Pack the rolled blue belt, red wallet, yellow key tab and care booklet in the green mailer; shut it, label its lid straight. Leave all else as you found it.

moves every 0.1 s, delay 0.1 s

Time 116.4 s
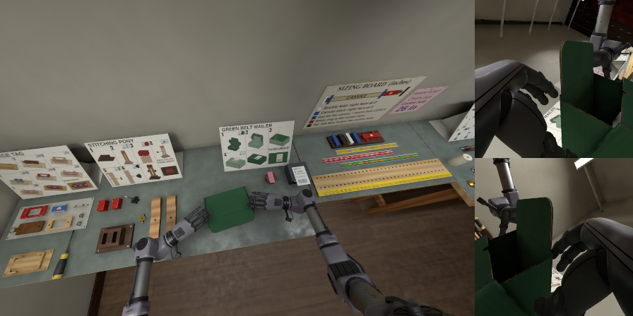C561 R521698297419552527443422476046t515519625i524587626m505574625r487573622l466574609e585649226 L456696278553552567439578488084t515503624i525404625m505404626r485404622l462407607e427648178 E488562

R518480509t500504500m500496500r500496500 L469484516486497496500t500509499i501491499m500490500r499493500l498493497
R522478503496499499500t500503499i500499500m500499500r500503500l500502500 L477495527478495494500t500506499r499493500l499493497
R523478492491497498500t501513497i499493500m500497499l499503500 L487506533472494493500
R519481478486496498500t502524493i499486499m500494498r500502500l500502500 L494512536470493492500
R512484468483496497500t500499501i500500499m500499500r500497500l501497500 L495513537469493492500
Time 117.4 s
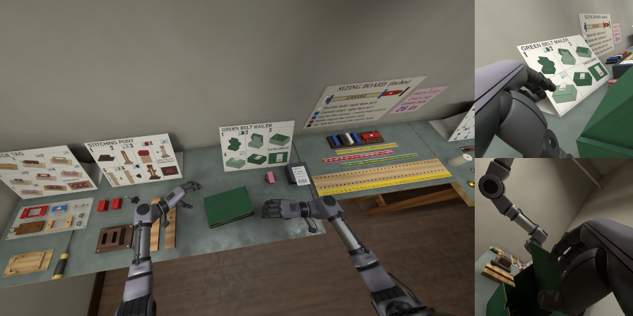C561 R532681276423563494437423501033t515525624i523577625m505569625r487570622l467570609e606639212 L445700304562577516464545418096t515512623i526395624m505394626r484394622l461400604e428649204 E488562

R483487465483495497500t501515497i500496500m500496499 L511499521468493493500
R478488469483496497500t500499500i500499500m500500499 L514499517469494493500
R473489473483496497500i500495500m500501500 L517500515469494493500
R468489477483495497500i500496500 L521501512469493492500
R464490482483495496500 L525503510469493492500
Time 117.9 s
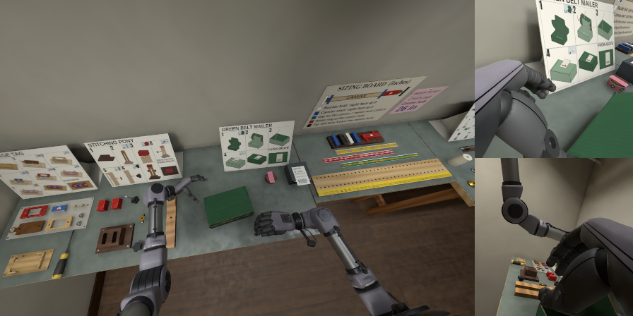C561 R520675257429562466431431520029t515525624i523571625m505569625r487570622l467570609e598642199 L454699313574564479479492403096t515512623i526395624m505394626r484394622l461400604e438646226 E488562

R461491488483496496500 L530506506469494493500
R459492493483496497500 L536507504469494493500
R459493497484495497500 L538509502469494493500
R462494498486496497500 L537510501470494493500
R469495498489497497500 L530507501475495494500
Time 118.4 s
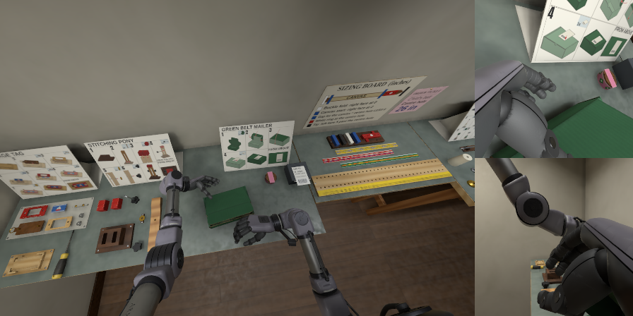C561 R500671252436553444425443533030t515524624i522569625m505569625r487570622l467570609e567650196 L472702314585534460484443419096t515512623i526395624m505394626r484394622l461400604e446638242 E488562

R478497498492498498500 L523506500482496496500
R488498499496498499500 L513504500490497498500
hold
R500500500500500500500 L501500500
hold
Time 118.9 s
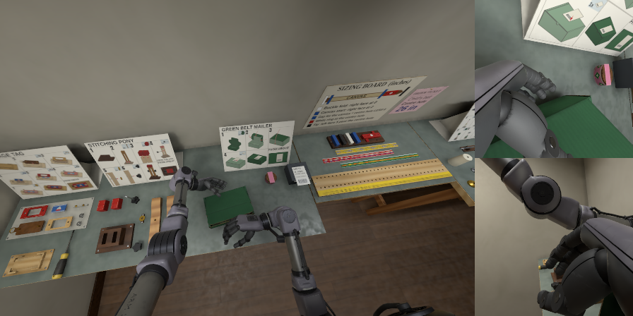C561 R494670252438550439423447535030t515524624i522569625m505569625r487570622l467570609e557650196 L478703314588523458485431430096t515512623i526395624m505394626r484394622l461400604e448634248 E488562

hold
hold
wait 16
R501506503501499500500 L502500493499499500500
R501511506501498500500 L503500486497499499500
R501511507 L504501485495499498500
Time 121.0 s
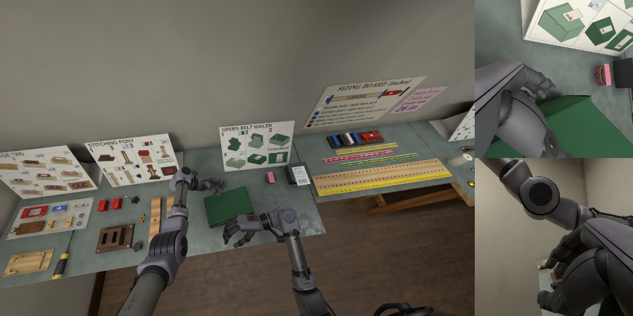C561 R494671252439550439423447534030t515524624i522569625m505569625r487570622l467570609e557650198 L479703312588523459486430430096t515512623i526395624m505394626r484394622l461400604e449638243 E488562

R499510506501500500500 L502499492494499498500
R500514502504500501500
R502521495506500502500 L500500498
R503527492508500502500
R502532492509500502500l500501500
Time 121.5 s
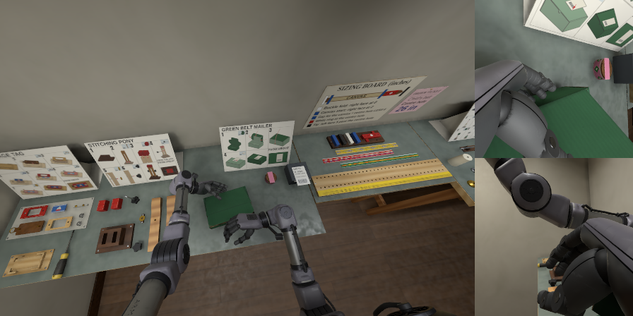C561 R495679253438553442424443530030t515524624i522569625m505569625r487570622l467569609e559651199 L480703309589519459485427433096t515512623i526395624m505394626r484393622l460398603e449639242 E488562

R501536493509500503500 L501501497500500500500
R501539495509500503500 L502502495501500500500
R500541498510500503500l500502500 L503502493502500501500r500504501
R499540503510500503500 L503502491502500501500r501506502
R498541508511500503500l499503500 L503503490502500501500r501507502l501503502
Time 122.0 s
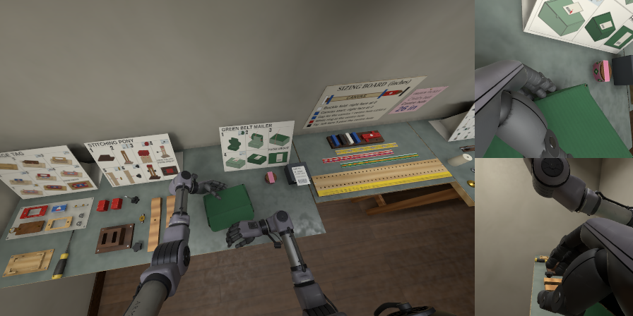C561 R495698250434559454428433518030t515524624i522569625m505569625r487570622l467569609e560651201 L479703310588524460486431429096t515512623i526395624m505392625r483389620l460395601e451641238 E488562

R496539512511500503500 L503503490502500501500m500502500r501508503l501504502
R494527517509499502500 L503502493504500501500r501507502
R493513521507499501500 L502502493505500502500
R493503521 L503503492507500502500l501503502
R494500518501500500500 L503503492509500503500
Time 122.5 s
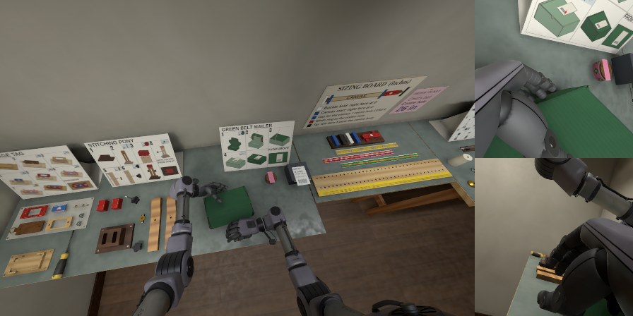C561 R493711257431563463431428506030t515524624i522569625m505569625r487570622l467571609e557653214 L480704307587531462488438423096t515512623i526395624m505394625r484393622l460398603e454645231 E488562

R495497515501500500500 L503504492510500503500l500502501
R497495512503500501500 L503504492510500503500l500499499
R498499507508500502500 L503504493508500502500l499497499
R499505504514500504500l500501500 L503504493508500502500r500502500l500498499
R499511503521500507500 L503505493509500503500t497499500l499496498
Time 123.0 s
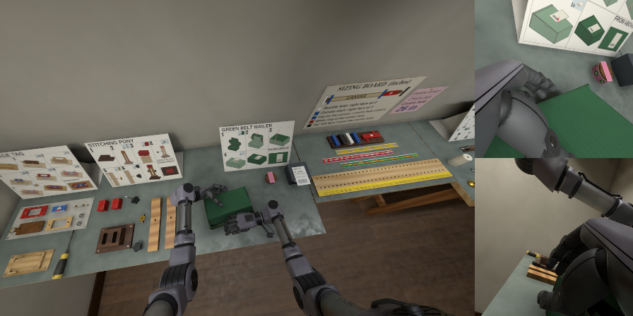C561 R491711263430563467432426502030t515524624i522569625m505569625r487570622l467571609e556653218 L481705304586540468491450414096t517513623i526395624m505394625r484396622l461401605e456647224 E488562

R499513503526500508500 L503506492510500503500t496499500r500501500l500498499
R501511499526501508500 L503506492511500503500r500500501
R502507494522501507500 L503507492512500504500t496499500r500499500
R505500486 L503508493514500505500t495500500
R506491481500500500500l500499500 L502508495515500505500
